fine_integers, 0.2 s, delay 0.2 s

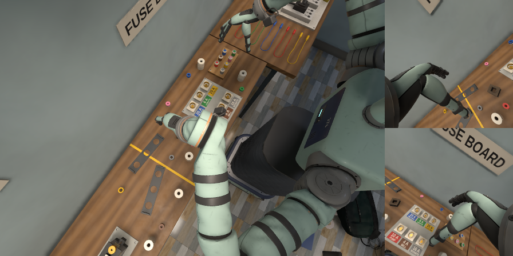R 469 -58 367, -14 26 -95, 99 -5 -16, 81, tips 13 -10 103, 18 89 104, 3 90 105. L 488 276 323, 0 0 -100, -100 0 0, 81, tips 13 10 103, 18 -89 104, 3 -90 105. Base. Camera 370 397 860, 14 -27 -95, -86 -51 2
46861,-5786,36697,-20797,-19417,-1106,8060,1265,-1034,10330,1783,8898,10428,340,8962,10528,48831,27572,32301,22215,-22187,10,8060,1270,1031,10332,1782,-8903,10426,344,-8953,10525,0,0,0

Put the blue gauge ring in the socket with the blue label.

45696,2600,33917,-17983,-11995,-2160,8060,1258,-1031,10331,1785,8895,10429,337,8961,10529,48852,27536,32355,22219,-22191,8,8060,1270,1031,10332,1782,-8903,10426,344,-8953,10525,-3,-9,-4
